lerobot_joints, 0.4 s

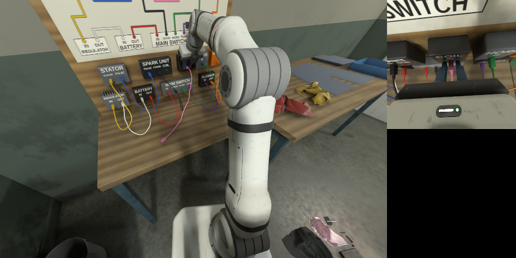R joints -8 20 69 10 57 -18, 716 126 1018, 54 23 -81, 39 -92 0, 21. Torso joints 221. Base. Camera 6 144 1255, 71 -5 -70, -7 -100 0
{"j1.pos": -8.0, "j2.pos": 19.9, "j3.pos": 68.8, "j4.pos": 10.4, "j5.pos": 56.9, "j6.pos": -18.2, "grip.pos": 19, "t1.pos": 220.7, "forward.pos": 0.0, "left.pos": 0.0, "turn_left.pos": 0.0}

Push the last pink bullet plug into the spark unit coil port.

{"j1.pos": -7.7, "j2.pos": 18.3, "j3.pos": 69.9, "j4.pos": 10.9, "j5.pos": 57.2, "j6.pos": -19.0, "grip.pos": 18, "t1.pos": 220.7, "forward.pos": -0.2, "left.pos": 0.0, "turn_left.pos": 0.0}
